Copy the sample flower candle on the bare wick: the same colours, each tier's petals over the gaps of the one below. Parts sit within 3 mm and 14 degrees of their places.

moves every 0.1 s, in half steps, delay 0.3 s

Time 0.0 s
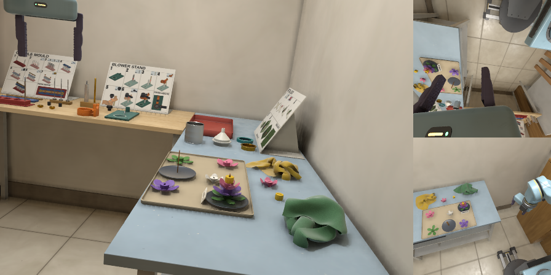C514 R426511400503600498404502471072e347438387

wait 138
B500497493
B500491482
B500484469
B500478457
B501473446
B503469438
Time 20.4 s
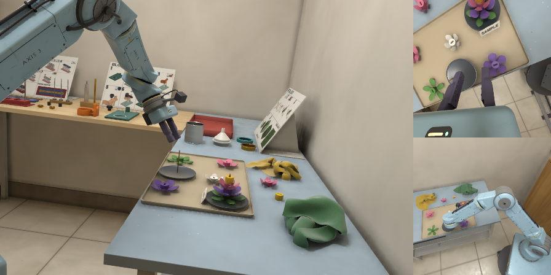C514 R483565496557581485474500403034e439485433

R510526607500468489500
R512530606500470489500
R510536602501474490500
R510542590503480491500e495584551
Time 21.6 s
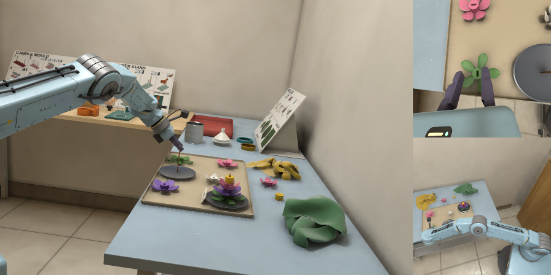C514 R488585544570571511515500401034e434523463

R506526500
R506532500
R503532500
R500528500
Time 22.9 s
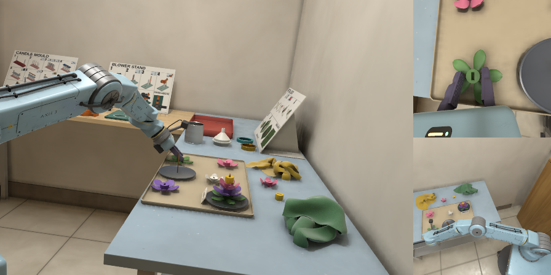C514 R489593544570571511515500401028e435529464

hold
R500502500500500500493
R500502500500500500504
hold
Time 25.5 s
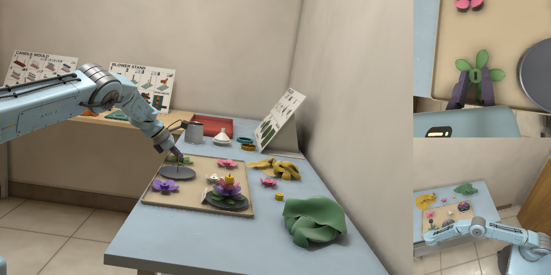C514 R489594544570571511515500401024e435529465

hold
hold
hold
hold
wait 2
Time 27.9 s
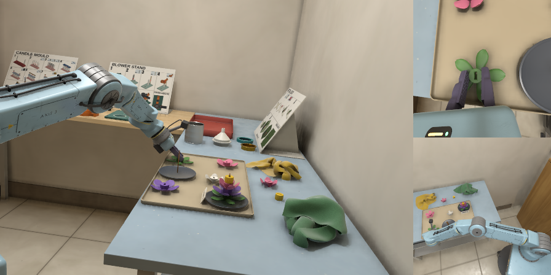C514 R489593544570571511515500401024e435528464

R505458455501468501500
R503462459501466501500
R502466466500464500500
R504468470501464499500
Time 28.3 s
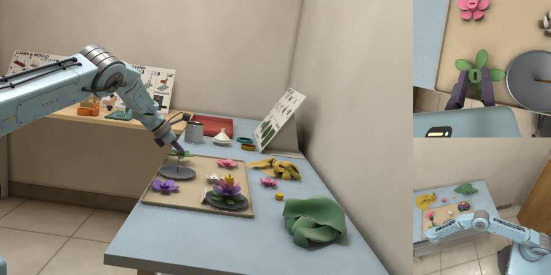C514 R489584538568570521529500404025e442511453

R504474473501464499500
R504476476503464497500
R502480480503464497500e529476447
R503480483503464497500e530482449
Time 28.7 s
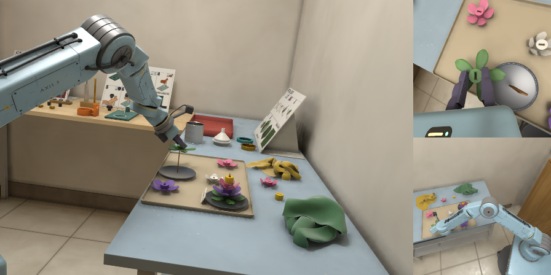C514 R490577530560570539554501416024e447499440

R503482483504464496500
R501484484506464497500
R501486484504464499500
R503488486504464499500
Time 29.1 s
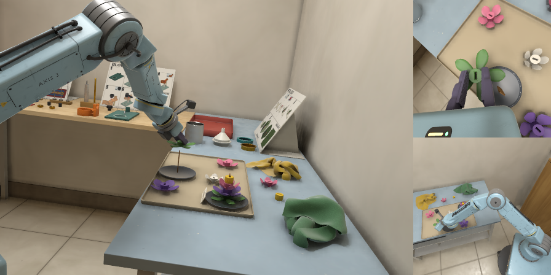C514 R490572526549567556575500434024e453494428

R501490487503464500500
R501494487500466500500
R500496489500468500500
R500496489500470500500
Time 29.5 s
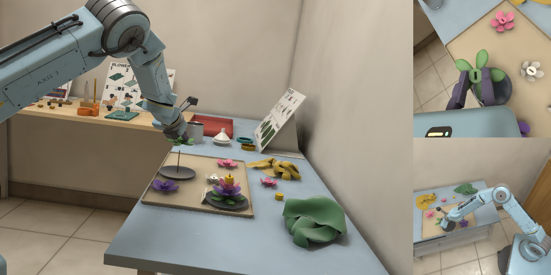C514 R490569523533564569590501457024e457492420

R501498490497470500500
R498502490493468502500
R497506489490466502500
R498510487492464500500
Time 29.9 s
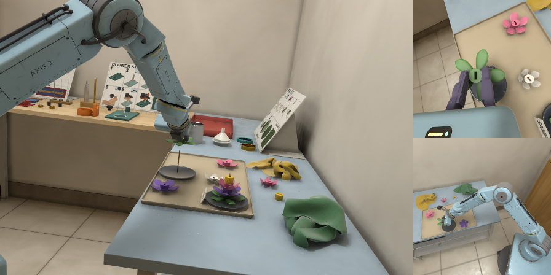C514 R490568520515564575598500480024e450487424

R500510489493468499500
R500508492496472499500
R497506494497480500500
hold
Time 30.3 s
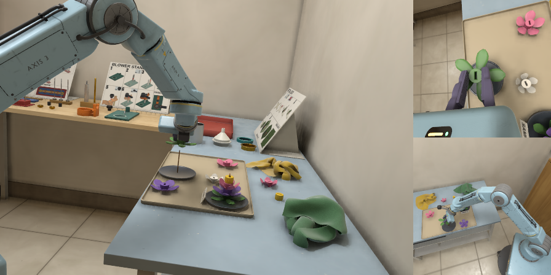C514 R490569517496569572600500506024e450489427

hold
hold
hold
R500508500
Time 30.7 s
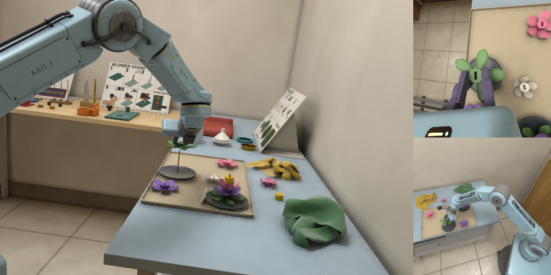C514 R489570516487571570598500518024e452491427

R499516501
R499518501
R500518500
R500524500
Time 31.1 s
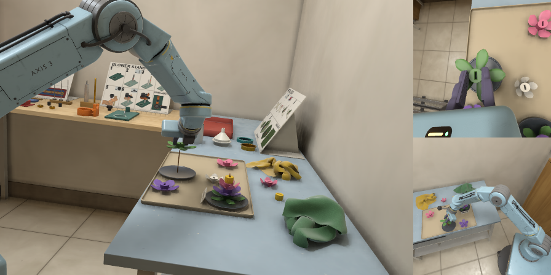C514 R489572516488571570598500517024e452492427

R500534500
R500542500
R500548500
R500550500
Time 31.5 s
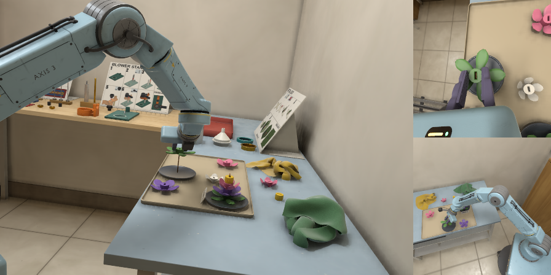C514 R489578516488571570598500517024e454495428

R500548500
R500534500
R500522500
hold
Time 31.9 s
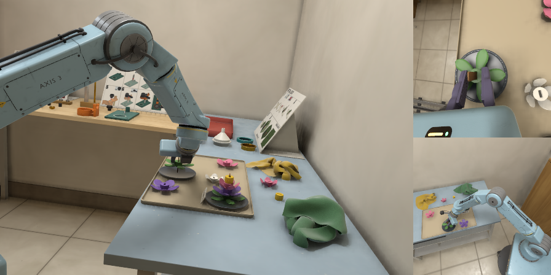C514 R489587516488571570598500517024e457500429

R500504500500500500515
R500502500500500500507
hold
hold
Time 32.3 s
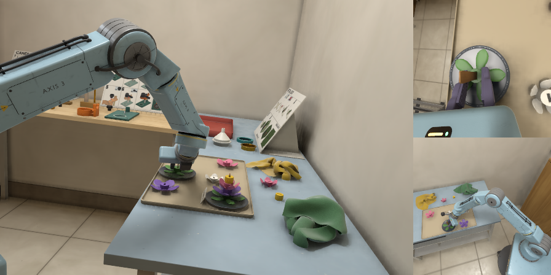C514 R489591516488570570598500517027e459503430

hold
R501498501
R504498501
hold
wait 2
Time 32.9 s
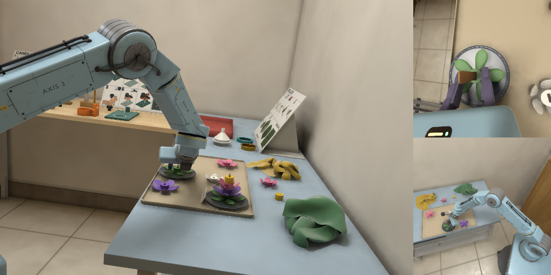C514 R490591516488570570598500517031e459503430

hold
hold
hold
hold
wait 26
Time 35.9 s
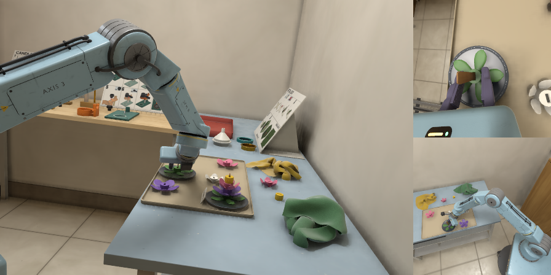C514 R490591516488570570598500517031e459503430

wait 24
R503486489
R505470474
R508460460500498500500
R508460457500496500500
R506470467500496500500
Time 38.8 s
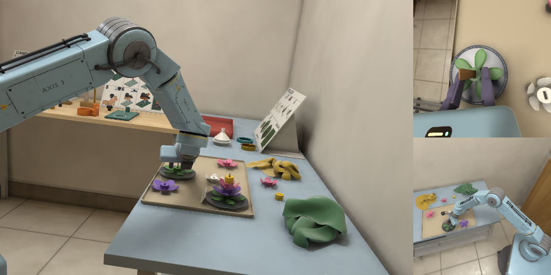C514 R490588514488570570599500517031e458500428

R504482476500494500500
R502488474499492501500
R502488469499490501500
R498490468500488500500
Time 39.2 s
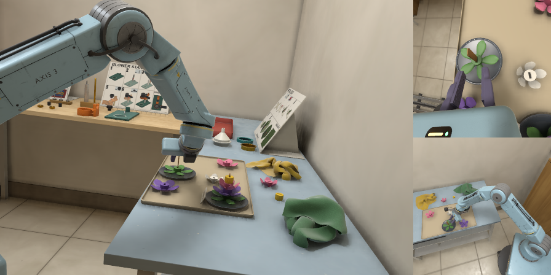C514 R492581506485570570598500521031e458495422

R490496470499486499500
R488500478499486499500
R490504482500486500500
R484508479499482501500
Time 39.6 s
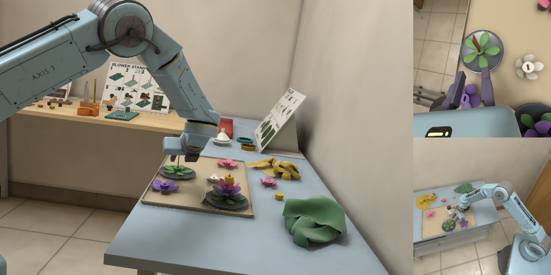C514 R491579499479571567596500529031e458492418

R480508475497478500500
R484506479499480499500
R491506486499484499500
R488508486497482500500
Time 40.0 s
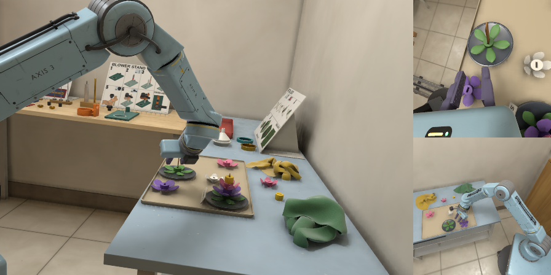C514 R487581495471572563591500542031e459492416

R485510480497476500500
R484512476499470499500e514516494
R487516476499466499500
R490516479499468499500
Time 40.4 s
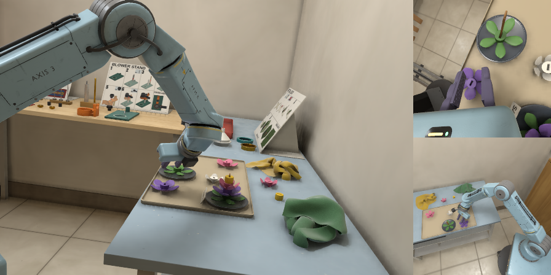C514 R484582491462573557583500555031e460493416

R490514485499476499500
R494506492499486499500
hold
hold
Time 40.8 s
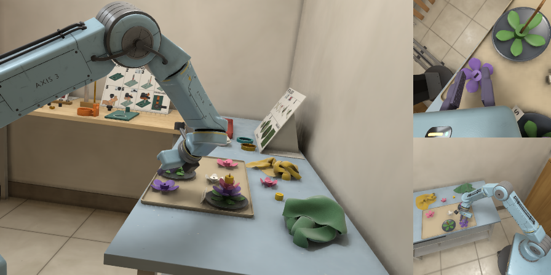C514 R482585486451574547569500573031e463497416

hold
R500512500
R499524501500502500500
R499528501
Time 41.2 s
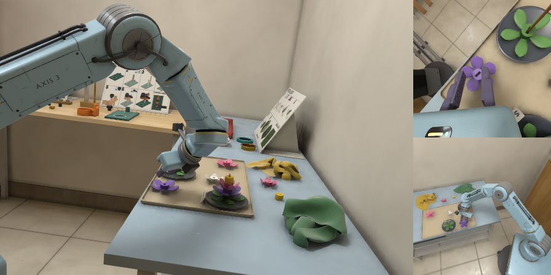C514 R482586486450574545567500574031e463498416

R500526500
R500522500
R500516500
R500508500
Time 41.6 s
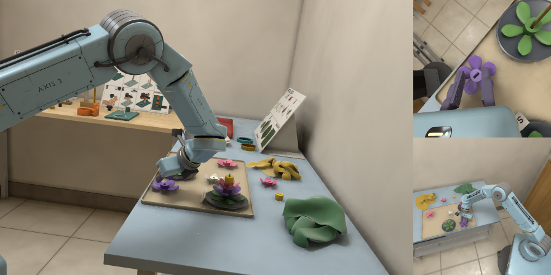C514 R481591486450574545568500574031e464501417

hold
hold
R500500500500500500489
hold
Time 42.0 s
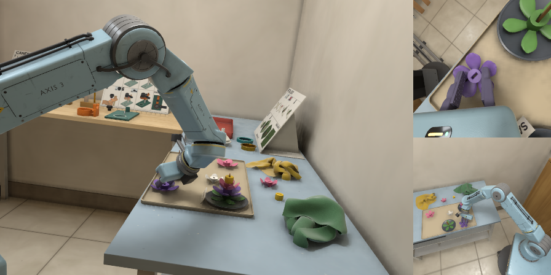C514 R481593486450574545568500574031e465502418

hold
hold
hold
R500500500500500500493
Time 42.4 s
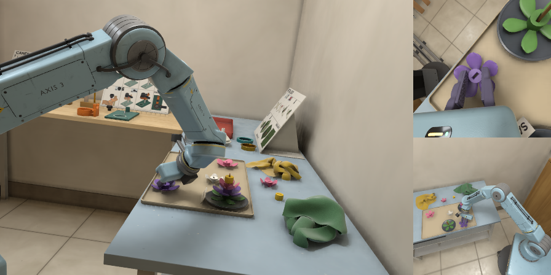C514 R481593486450574545568500574025e465502418

R500500500500500500504
hold
hold
hold
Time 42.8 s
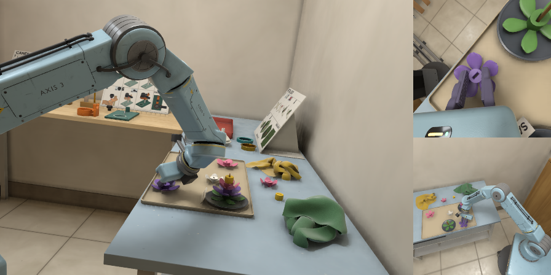C514 R481593486451574545568500574024e465502418

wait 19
R500482503500502500500
R503464508500508500500
R506456520500520500500
R509458528500530500500
R511460532500536500500
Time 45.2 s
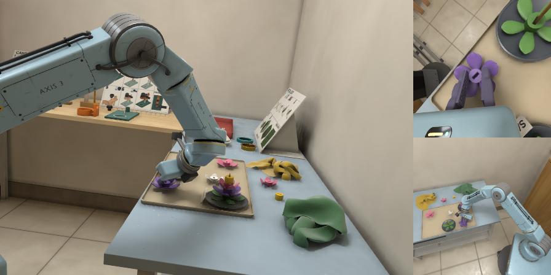C514 R482589487452574547570500572024e463499417

R510462530500538500500
R510466527500538500500
R509468525500536500500
R507472521500536500500
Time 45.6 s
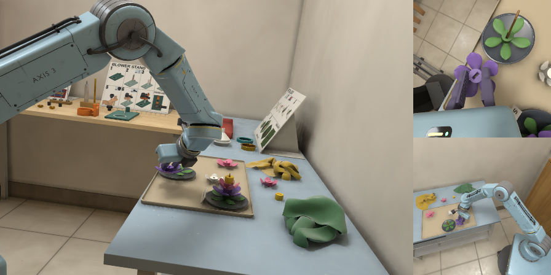C514 R484581494465574557586501552024e458492417

R507474518500536500500
R506476514500538500500
R506480511500538500500
R506482511499536499500
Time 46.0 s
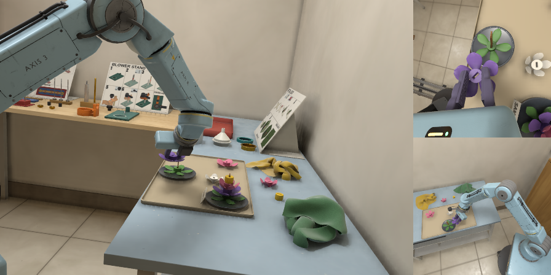C514 R486574498482574565597501526024e452486418

R506484511499536499500
R503486508500538500500
R504486507501538499500
R504486507501536499500
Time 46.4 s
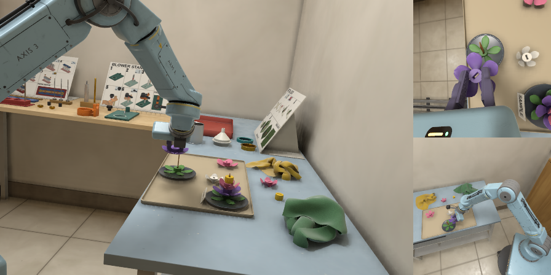C514 R487570501501575567600501498024e446480419

R503484508500536500500
R503484508500536500500
R500486508499536499500
R502488507499538499500
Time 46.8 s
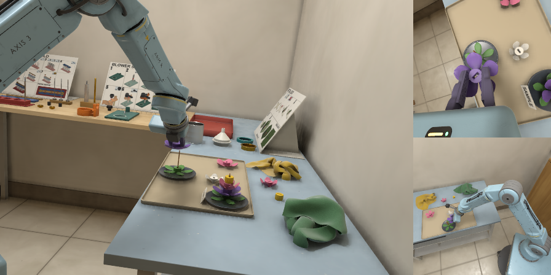C514 R488567503520574564595501469024e439476421

R502486507500538500500
R502488507500534500500e427498555
R502490507500534500500e422504561
R502494507499534499500e416514567
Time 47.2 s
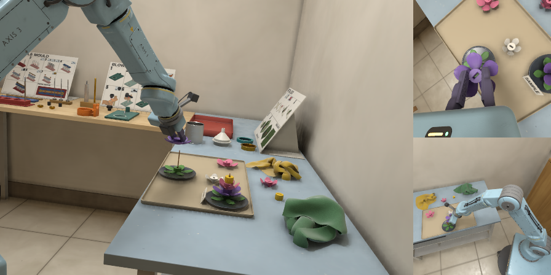C514 R489564504537575555583501444024e428474429

R499496507499534499500
R500498506500534500500e412534571
R500498506500536500500
R500502503499536499500e412560574
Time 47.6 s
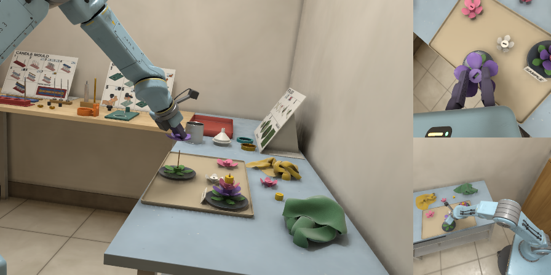C514 R489563506550575544566500425024e410477443

R496502507499536499500
R499506504499538499500
R497508506500538500500
R497510506500538500500
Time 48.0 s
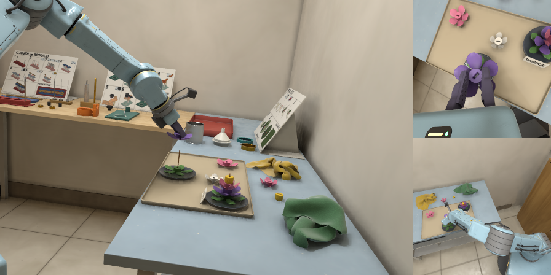C514 R489563506560575529543500410024e392489459

R499510504500538500500
R497512506499538499500
R497510503499538499500
R496512504500536500500
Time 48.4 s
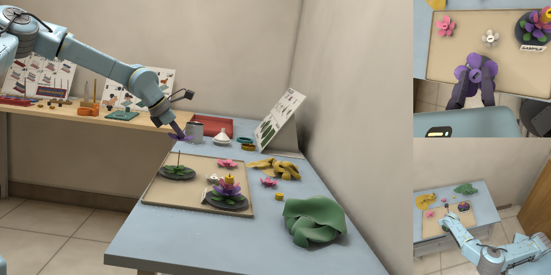C514 R488565508566575510515500401024e382506470

R499510504501536501500
R499510504500538500500
R497512506500538500500
R497512506500538500500
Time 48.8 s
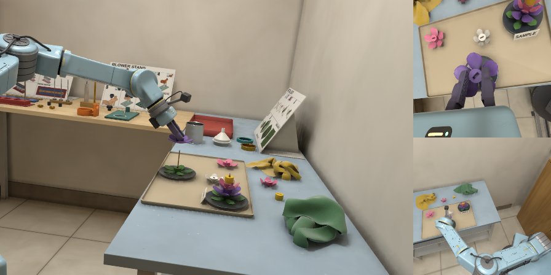C514 R488567509566575491487500401024e381520475

R497510506500536500500
R497510506500534500500
R497508506500530500500
R500506503500520500500
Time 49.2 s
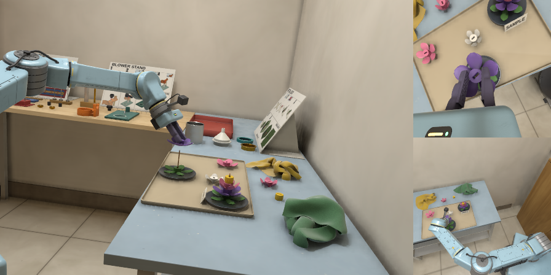C514 R487569510561574473460500408024e388528477

hold
R499500501501502501500
hold
R500500500500500500500
